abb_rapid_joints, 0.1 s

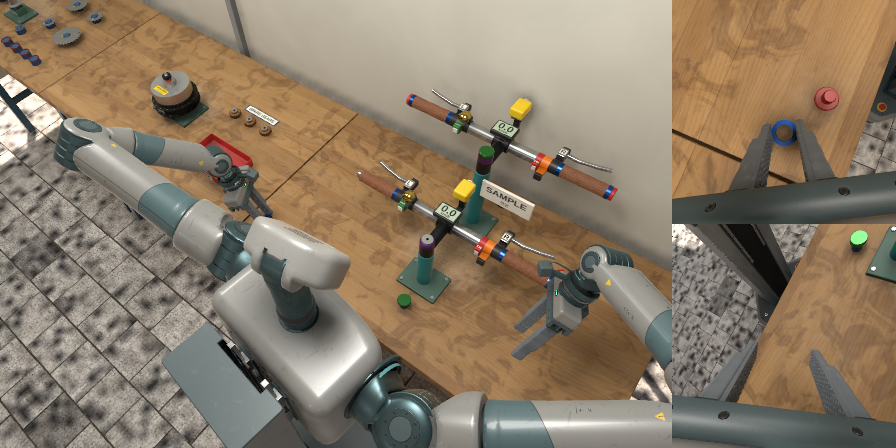R joints 118 51 -125 116 -49 79 -63, 412 -252 171, -47 19 -86, 83 43 -36, 71. L joints 43 114 -84 128 -81 35 -48, 281 521 18, 20 -28 -94, -80 -60 0, 31. Torso joints 712. Base. Camera -108 -372 1279, 34 47 -82, 73 -68 -9
T_ROB_R: MoveAbsJ [118.0,51.2,-125.2,116.4,-49.3,79.0,-63.3], vmax, fine, tool0;
T_ROB_R: g_MoveTo 71.2;
T_ROB_L: MoveAbsJ [43.4,113.5,-83.9,128.1,-80.5,34.7,-48.5], vmax, fine, tool0;
T_ROB_L: g_MoveTo 31.3;
Set_torso [712.5];
Set_base [0.0,0.0,0.0];

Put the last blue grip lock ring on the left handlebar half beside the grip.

T_ROB_L: MoveAbsJ [45.2,115.7,-81.5,128.6,-74.9,38.1,-51.4], vmax, fine, tool0;
T_ROB_L: g_MoveTo 0.2;
Set_base [0.0,-0.1,0.0];
